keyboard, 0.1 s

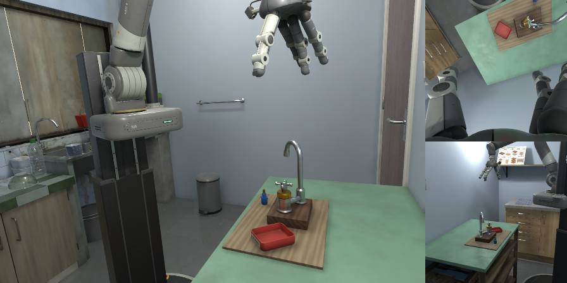R 169 -39 625, 0 100 0, 76 0 65, 152, tips 0 -92 176, 30 125 157, 0 89 178, -30 125 157. Base. Camera 473, -1 20 98, 100 8 0

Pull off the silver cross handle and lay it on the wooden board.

> d1 f13 w9 q3 x17
